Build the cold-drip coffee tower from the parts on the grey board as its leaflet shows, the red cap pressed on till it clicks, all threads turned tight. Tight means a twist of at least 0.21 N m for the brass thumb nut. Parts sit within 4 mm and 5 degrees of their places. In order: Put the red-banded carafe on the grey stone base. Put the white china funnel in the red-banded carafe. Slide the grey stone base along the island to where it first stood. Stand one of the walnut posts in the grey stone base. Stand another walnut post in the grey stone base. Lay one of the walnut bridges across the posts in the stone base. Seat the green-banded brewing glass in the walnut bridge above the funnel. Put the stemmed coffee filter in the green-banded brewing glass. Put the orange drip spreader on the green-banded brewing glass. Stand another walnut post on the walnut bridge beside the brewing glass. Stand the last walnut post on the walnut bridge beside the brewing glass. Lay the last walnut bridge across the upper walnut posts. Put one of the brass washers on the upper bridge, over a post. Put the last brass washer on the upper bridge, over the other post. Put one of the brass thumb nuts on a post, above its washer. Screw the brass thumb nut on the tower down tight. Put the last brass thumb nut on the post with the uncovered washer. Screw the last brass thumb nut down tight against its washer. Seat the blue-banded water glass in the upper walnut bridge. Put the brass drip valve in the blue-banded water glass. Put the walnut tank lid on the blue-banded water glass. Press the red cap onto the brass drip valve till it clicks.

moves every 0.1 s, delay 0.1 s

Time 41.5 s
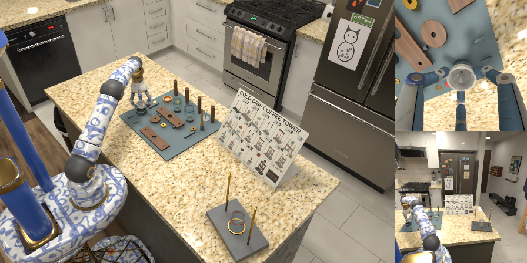C543 R417766599500600501406500534052t500467647i530517646m471517646e405690520

R535485453500533501500
R533486449499536500500
R525488445499537500500
R517490443499536501500
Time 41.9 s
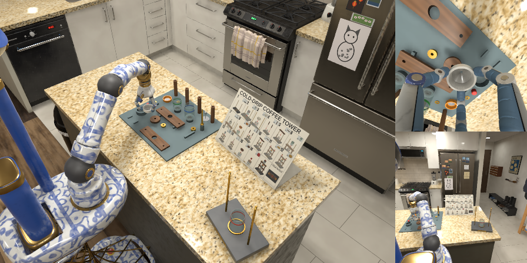C543 R430760580500600501431499572052t500467647i530517646m471517646e408673505

R511493439499533501500
R507495436499529501500
R509496434499523500500
R514496434499518500500
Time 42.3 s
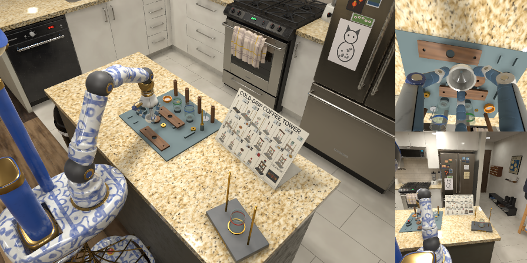C543 R435758555500600502472498596052t500467647i530517646m471517646e404660488

R520497436499513501500
R526498437499510501500
R530498438499508500500
R533498440499506500500
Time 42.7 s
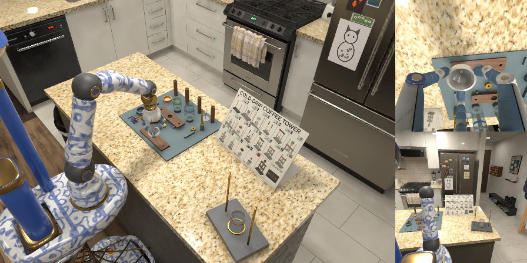C543 R443756528500600502494498600052t500467647i530517646m471517646e399652472

R536498442498505500500
R539498442498504500500
R540498443499504500500
R540498444499503500500
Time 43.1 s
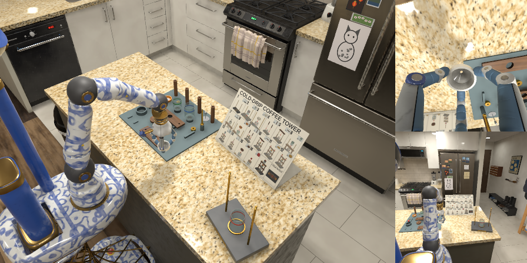C543 R457756503500600502502498600052t500467647i530517646m471517646e399650464

R542498446499502500500
R544497447
R545497447499501499500
R545498447e527510497
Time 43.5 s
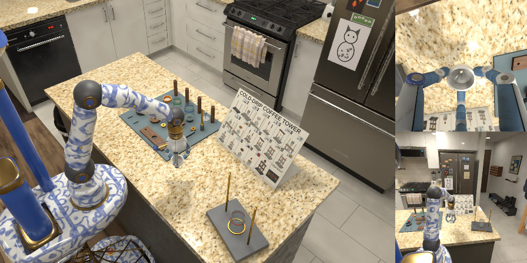C543 R471755483499600502506498600052t500467647i530517646m471517646e406652461

R546498448
R546498449
R547498449
R545498451500500499500
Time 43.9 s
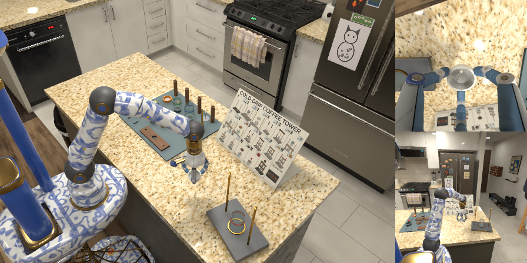C543 R492754458499600501506499600051t500467647i530517646m471517646e419657458

R539498459
R531498468
R527499473
R527499474
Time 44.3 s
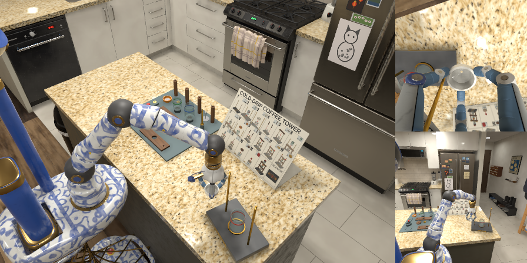C543 R507753441499600502507498600051t500467647i530517646m471517646e432665452

R527499473
R528499471
R529501468
R529503465
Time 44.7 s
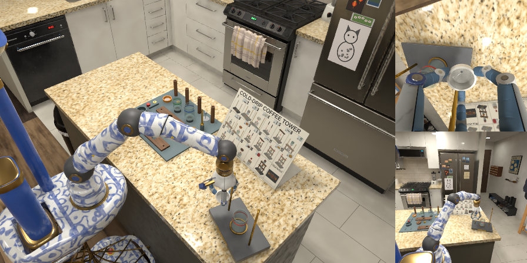C543 R518751431502600499505501600051t500468646i530517646m471518646e440673448

R528504465
R526504467
R516503476
hold
